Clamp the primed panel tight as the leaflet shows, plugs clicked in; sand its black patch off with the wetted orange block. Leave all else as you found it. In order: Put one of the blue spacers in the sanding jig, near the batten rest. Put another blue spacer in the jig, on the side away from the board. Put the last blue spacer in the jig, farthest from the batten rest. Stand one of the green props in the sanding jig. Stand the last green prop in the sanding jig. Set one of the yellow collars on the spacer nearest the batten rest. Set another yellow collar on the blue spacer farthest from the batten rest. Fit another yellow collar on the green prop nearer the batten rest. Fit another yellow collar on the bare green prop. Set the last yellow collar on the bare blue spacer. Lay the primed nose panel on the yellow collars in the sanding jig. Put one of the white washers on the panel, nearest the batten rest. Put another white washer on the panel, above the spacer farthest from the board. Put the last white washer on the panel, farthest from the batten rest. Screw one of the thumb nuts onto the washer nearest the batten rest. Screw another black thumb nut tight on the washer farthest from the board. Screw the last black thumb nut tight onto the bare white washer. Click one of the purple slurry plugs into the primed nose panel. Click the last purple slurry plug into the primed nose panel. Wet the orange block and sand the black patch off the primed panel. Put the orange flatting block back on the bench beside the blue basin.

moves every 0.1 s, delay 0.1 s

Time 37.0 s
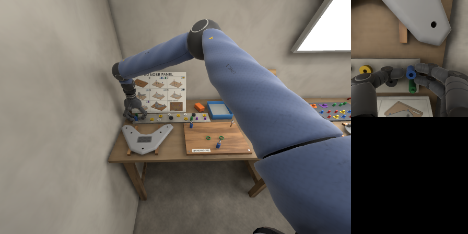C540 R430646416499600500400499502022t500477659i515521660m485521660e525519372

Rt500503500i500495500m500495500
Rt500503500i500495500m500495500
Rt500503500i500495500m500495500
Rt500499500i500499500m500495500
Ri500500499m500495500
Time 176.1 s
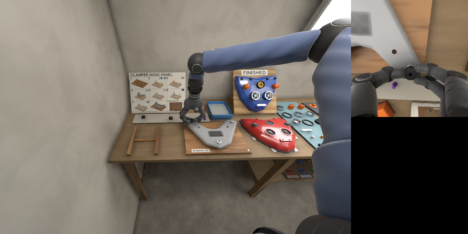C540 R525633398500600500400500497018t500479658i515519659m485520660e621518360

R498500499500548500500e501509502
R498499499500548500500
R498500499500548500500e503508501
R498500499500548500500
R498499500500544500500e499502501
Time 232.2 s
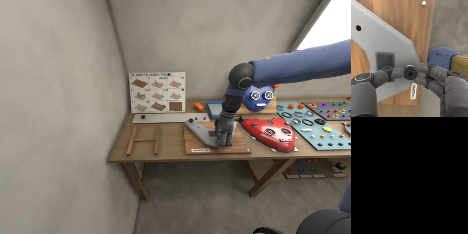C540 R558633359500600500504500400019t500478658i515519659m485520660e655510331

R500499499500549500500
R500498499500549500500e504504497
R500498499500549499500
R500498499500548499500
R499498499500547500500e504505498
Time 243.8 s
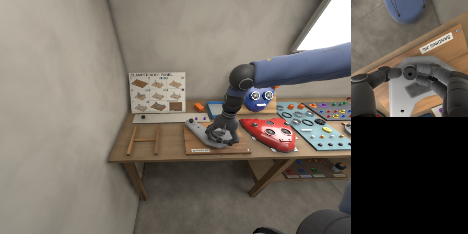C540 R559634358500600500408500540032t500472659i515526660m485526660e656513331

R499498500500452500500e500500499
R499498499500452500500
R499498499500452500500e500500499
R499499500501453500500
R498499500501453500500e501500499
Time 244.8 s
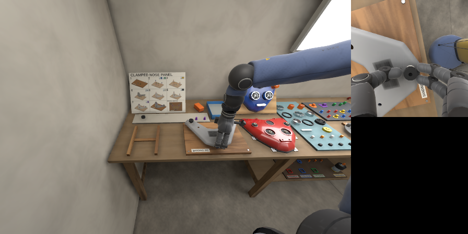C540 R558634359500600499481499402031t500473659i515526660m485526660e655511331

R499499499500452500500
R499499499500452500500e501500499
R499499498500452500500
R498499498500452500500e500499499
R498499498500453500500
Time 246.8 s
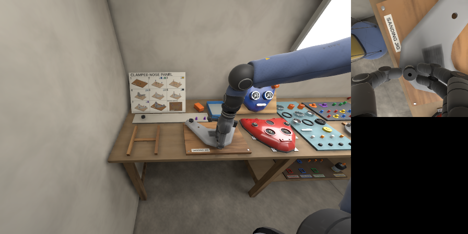C540 R558634358500600500529500596031t500473659i515526660m485526660e654508330

R499498498500504500500t500505500i500495500m500495500
R499498498500505500500m500495500
R499499499500505500500t500504500i500495500m500495500
R499499499500505500500t500498500i500495500m500495500e501500499
R499499499500508500500t500498500i500499500m500499500
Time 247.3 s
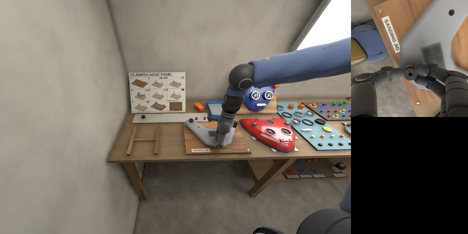C540 R558634358500600499537501593021t500477659i515521660m485521661e654508330

R499499499500516500500t500502498i500499499m500498498
R499499499500524500500t500506497i500496498m500495497
R499498499501534499500t500507497i500495498m500494497e501502500
R499498499501543499500t500505498i500496498m500495498
R498498499500547500500t500506498i500496498e502503499
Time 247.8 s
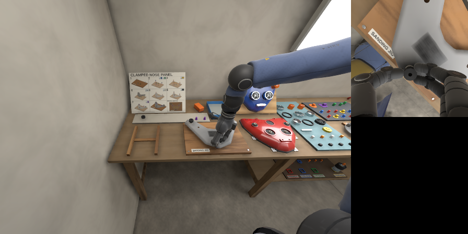C540 R558634358501600500573500568019t500477658i515519660m485520660e654508331

R499498500500548501500t500506497i500495497m500495497
R499498500500549500500e502503499
R499498500500550500500t500508496i500493497m500492497
R499498500500549500500t500508497m500493498e503503498
R499498500500549500500
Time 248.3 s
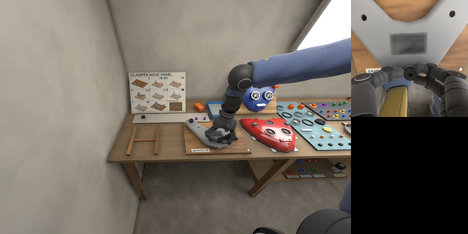C540 R558634359500600499599500484019t500478658i515518659m485519660e654509331

R499498500500549499500e502503500
R499498500500549499500
R499498499501549500500e503504498
R500499499501549500500
R500499499500548500500e504504498
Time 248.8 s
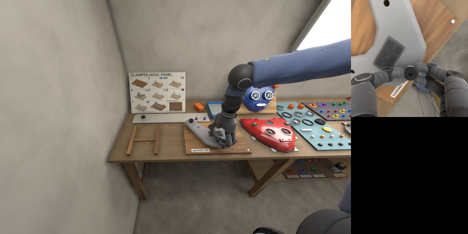C540 R558634359500600500555500416018t500478658i515518660m485520660e655510331

R500499499500549500500
R500499499500549500500e503504498
R500499499500549500500
R500498499500549499500
R500499499500549499500e503504499
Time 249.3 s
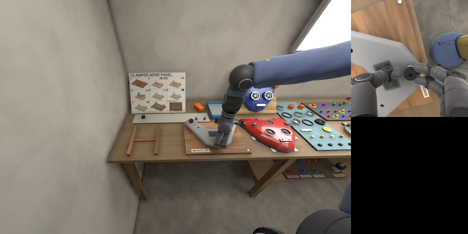C540 R559634359500600500459500409018t500478658i515518660m485519660e656511331

R499499499500549500500
R499498499500548500500e504503497
R500499499500547500500
R499499499500547500500e503503498
R499499499500547500500
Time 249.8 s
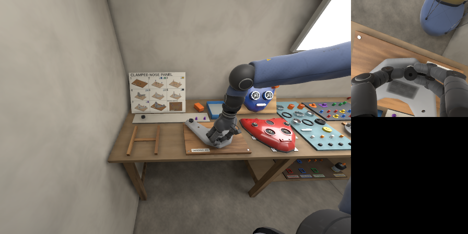C540 R559634359500600500403500476018t500478658i515518660m485519660e656512331

R499498499500547500500e503502498
R499499499500547500500
R499499499500546500500
R499499499500547500500e502505499
R499499499500547500500
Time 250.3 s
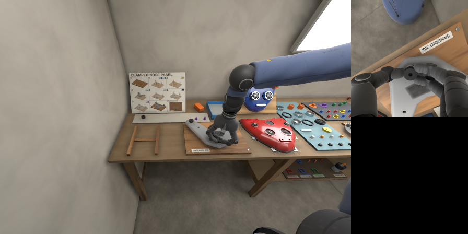C540 R559634358500600500419500559018t500478658i515518660m485519660e657513331

R499499499500546500500e502501498
R499499499500545500500
R499499499500539500500
R499499499500529500500
R499499499500516500500
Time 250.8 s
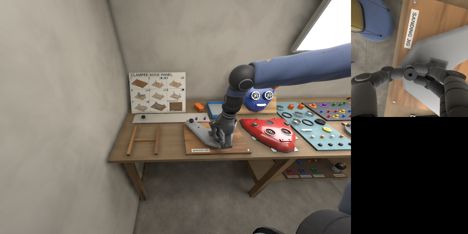C540 R559634358500600500485500599018t500478658i515518660m485519660e656514331

hold
hold
R500498499500498500500t500506497i500495498m500494498
R500498499500496500500t500502499i500498499m500498499
R500499499500490500500t500499500i500501500m500501500e502498497
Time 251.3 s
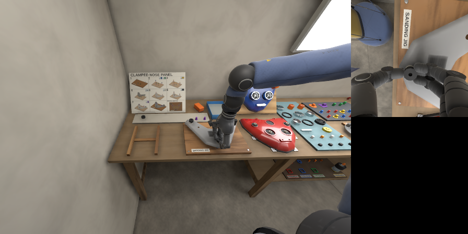C540 R558634358500600500492500600019t500478658i515518660m485519660e656514331

R500499499500481500500t500498500i500502500m500502500
R500499499500469500500t500497500i500503500m500504500
R500499499500459500500t500496500i500504500m500505500
R500499499500454500500i500506500m500505500e501500498
R499498500500453500500
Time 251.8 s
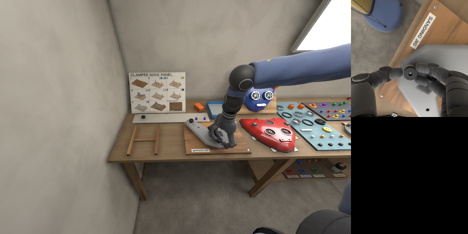C540 R559634358500600500443500582028t500473658i515523660m485524660e657514331

R499498500500453500500i500502500
R499499499500453500500e502501498
R500499499500453500500
R499498500501453500500t500501500e501500498
R499498500501453500500
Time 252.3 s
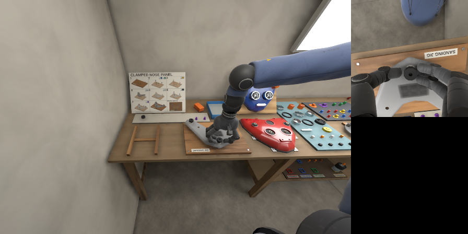C540 R559634358500600499400500508032t500472659i515526660m485526661e656513331

R499498500500453500500e501500499
R499499499500453500500
R498499500500453500500e501500499
R499499499500453500500
R499498499501453500500e500500498
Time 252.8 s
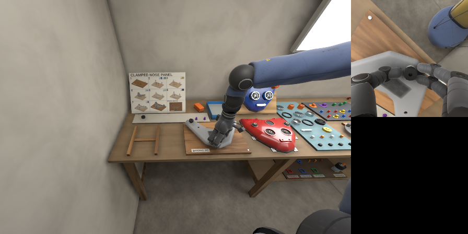C540 R559634359500600499431499428031t500473659i515526660m485526661e656512331

R499498499501453500500
R498498499500453499500e500500501
R499499499500453499500e500500500
R498499499500453500500
R498499499500453500500e502501499
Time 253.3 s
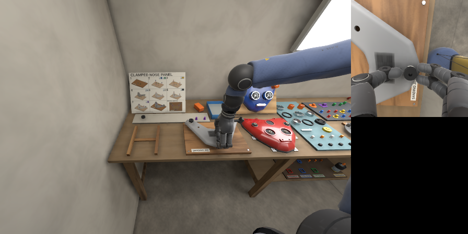C540 R559634359500600500512500401031t500473659i515526660m485526661e655510331

R499499499500453500500
R499498499500453500500e502499498
R499499498500454500500
R498498498500453500500e502500498
R498499498500453500500
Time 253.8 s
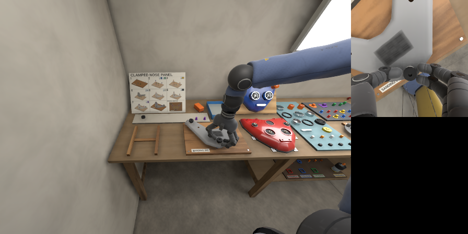C540 R558634359500600499584499446031t500473659i515526660m485526661e654510331

R499498498500453500500e502500498
R499499498500459500500
R499499499500468500500
R499499499500480500500e503502498
hold
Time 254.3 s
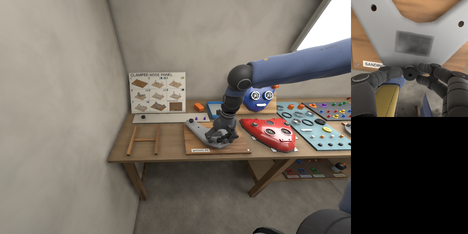C540 R558634358501600499599499513031t500473659i515526660m485526661e654509331

hold
R499498498500502500500t500501500i500498500m500498500
R499498499500503500500t500505500i500495500m500494500
R499499499501504500500i500495500
R499499499501505500500i500495500m500494500
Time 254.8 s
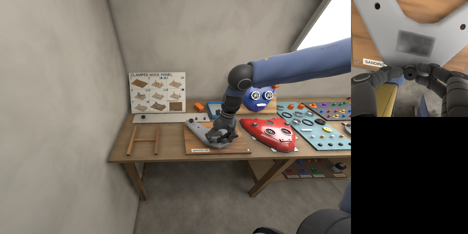C540 R558634358500600499599500517025t500475659i515523660m485523661e654509331

R499499499500506500500t500498500i500495500m500494500
R499499499500508500500i500495500m500500499
R499499499500515500500t500503498i500497498m500496497e503501498
R498499499500524500500t500513494i500491495m500489494
R498498499500535500500t500521488i500485491m500482491
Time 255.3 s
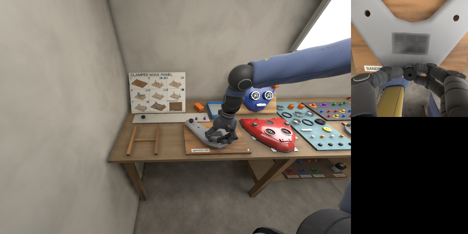C540 R558634358500600500600500502022t500475658i515518660m485520660e654509331

R499498499500543500500t500521488i500483490m500481490e503503498
R499498499500548500500t500521487i500482490m500479489
R499497499500549500500t500521488i500482491
R499497499500548500500e503504498
R499497499500547499500
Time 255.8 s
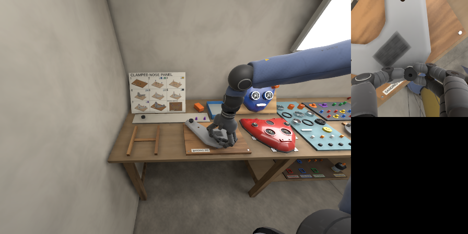C540 R558635359500600499565500424016t500479657i515517659m485518659e655510331

R499497499501547499500e502503499
R499498500501548500500
R499497499500548500500e504505498
R500497499500547500500e502502498
R499498499500548500500
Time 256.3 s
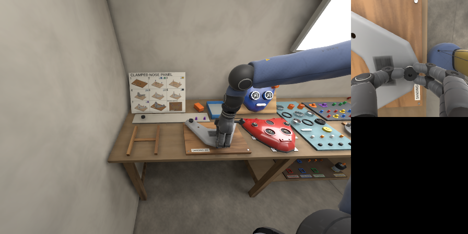C540 R558635359500600499482499402016t500479658i515516659m485518660e655511331

R499497499500548500500e504504497
R500497499500548500500
R499497499500547499500e501503500
R499497499500547499500
R499497499500547500500e504503497
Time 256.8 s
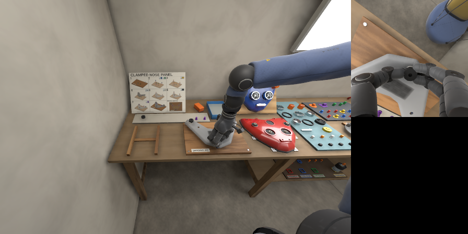C540 R559635358500600499412500452016t500479658i515516659m485518660e656512331

R500497499500548500500
R500497499500548500500e503502497
R499498499500548500500
R499497499500546500500
R500497499500544500500e503502497
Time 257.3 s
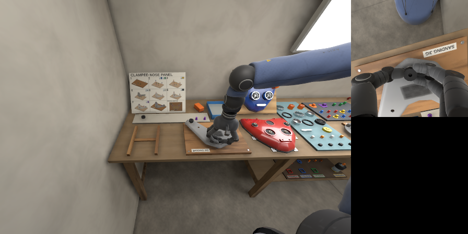C540 R559635358500600500407500537016t500479658i515516659m485519660e656513331

R500498499500543499500
R500498499500541499500
R500497499500531500500
R501497499500521500500t500521487i500485492m500478488e505503496
R500499499500495500500
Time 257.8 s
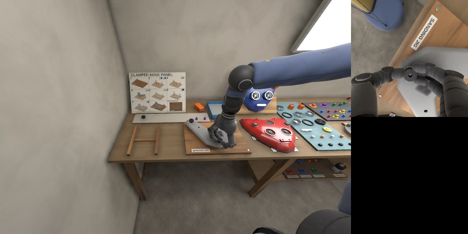C540 R558635358500600500450501586016t500479658i515515659m485520660e656514331

hold
hold
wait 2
R500498499t500514492i500490495m500484493
Rt500504499i500497499m500496499
R500497499t500499500i500501500m500501500
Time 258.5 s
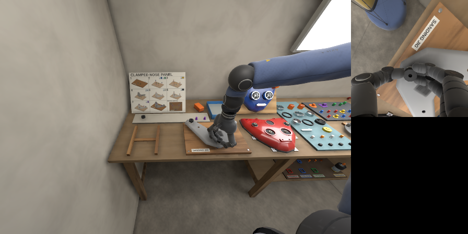C540 R558634358500600500443500582016t500479658i515515659m485520660e656513331

Rt500498500i500502500m500502500
R500497499t500497499i500503499m500503499
R500496499t500495499i500506499m500504499
R500494499t500494500i500510499m500506499
R498492499t500497501i500510500m500504500
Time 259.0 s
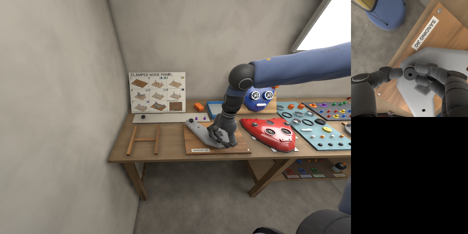C540 R558633358500600500443501582027t500473658i515521660m485525660e656513331

R490491503i500505501m500502500
R480491509
R469494517i500499500e472486523
R459496523t500505498i500499500
R452497528t500514495
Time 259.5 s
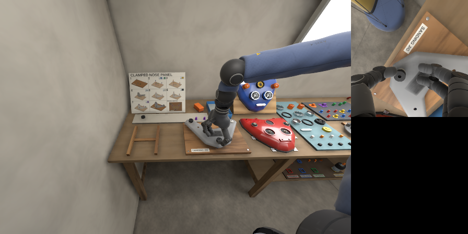C540 R551630361501600499444501583045t500460663i515528660m485527660e648509337

R453499527t500507497
R454498525t500501500e458494528
R454497524e457494526
R454498524e458497524
R453499525e458500523
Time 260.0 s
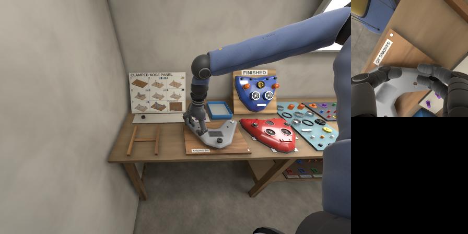C540 R527630375501600499443502582033t500472659i515527660m485527660e623503353

R453499526e458500521
R454498526
R454498525
R454498525
R454498525e456503515
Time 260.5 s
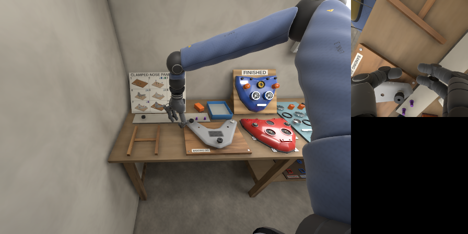C540 R499630391501600499443501582033t500472659i515527660m485527660e598503364

R454499525e455503513
R453498525e455504511
R454499524e455507510
R454499525e454507509
R454499525e453507507
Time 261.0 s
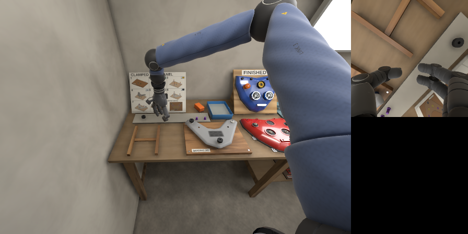C540 R474630404501600499443502582033t500472659i515527660m485527660e573504371

R454498525e453508505
R455499524e452511504
R458500523e454512503
R462501521e457512501
R469504516e465511500
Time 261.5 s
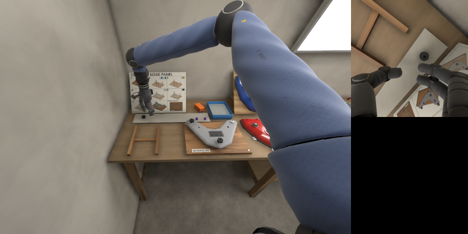C540 R451630418501600499443502582033t500472659i515527660m485527660e546508372

R477507512
R487508507
R493508503
hold
hold
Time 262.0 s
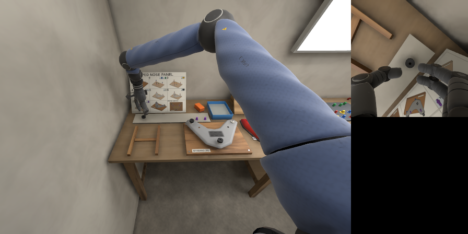C540 R442635423501600499443501582033t500472659i515527660m485527660e534513372

hold
hold
hold
R499504498
R498510497
R498517497
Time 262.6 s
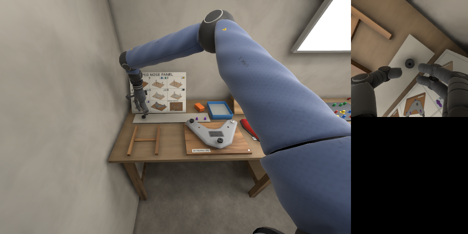C540 R442635423500600500443501582033t500472659i515527660m485527660e534513373

R498522498
R499521498500500501500
R499517498e498512503
R500511499e496509502
R499506499
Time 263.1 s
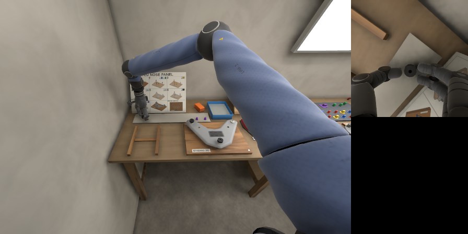C540 R442646422500600499443501583033t500472659i515527660m485527660e533520374

R500502499
hold
hold
hold
Rt500504500i500495500m500495500
